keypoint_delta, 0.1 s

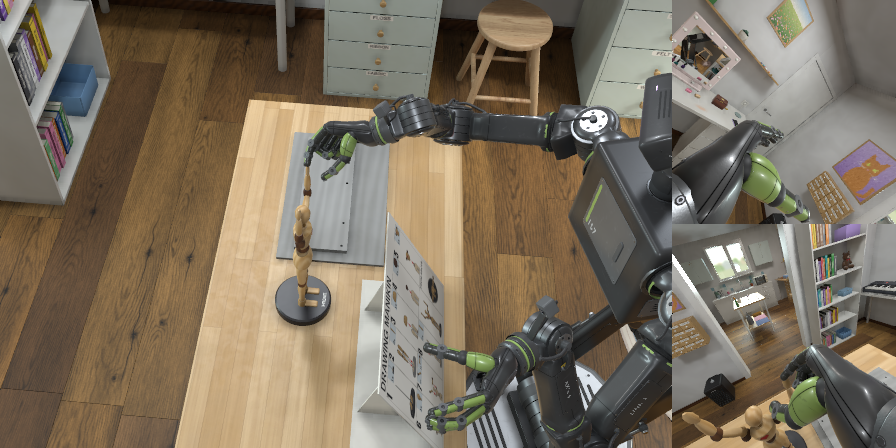R -5 1211 1081, -57 62 -54, -70 -1 71, 20, tips 15 22 124, 16 70 125, 6 43 74, -10 40 66, -22 39 59. L 177 1113 564, -100 -2 2, 2 9 100, 96, tips 15 12 123, 21 -106 124, 4 -106 125, -13 -107 122, -28 -104 102. Base. Camera 1599, 2 79 61, 100 -3 0

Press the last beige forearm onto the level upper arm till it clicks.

R497509500507503496500504502t500499500i498502500m500500500r500501500l500500500 L499500500500500501500500501 B500500500
